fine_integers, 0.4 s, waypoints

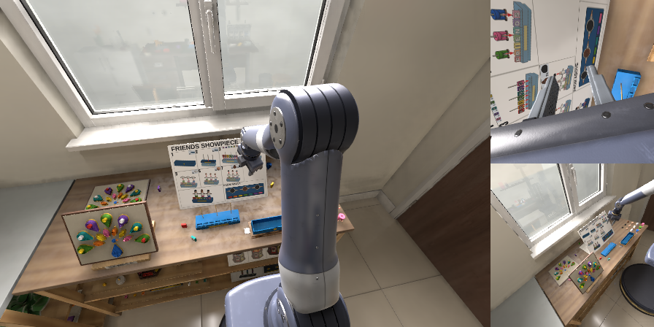R 557 33 209, 31 1 -95, -89 -34 -30, 42. Base. Camera 21 139 785, 70 -12 -71, -17 -98 0
55718,3320,20895,-24014,16727,-3702,4164,0,0,0

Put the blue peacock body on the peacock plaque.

58312,-7559,19151,-15583,22845,-2908,4164,-5,-19,0
